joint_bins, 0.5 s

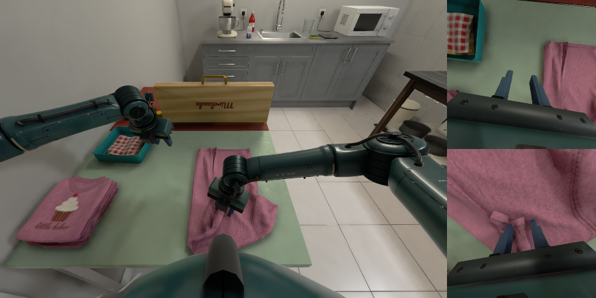R joints 76 20 -104 102 -111 67 -68, 389 -2 822, 6 13 -99, -42 -90 -14, 34. L joints 82 46 -86 98 66 -73 45, 564 206 960, 40 -3 -91, -16 -99 -4, 35. Torso joints 415. Base. Head 0 43. Camera 112 0 1348, 73 0 -68, 0 -100 0

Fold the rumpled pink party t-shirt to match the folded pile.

128 128 128 128 128 128 128 84 128 128 128 128 128 128 128 81 128 128 128 128 128 128
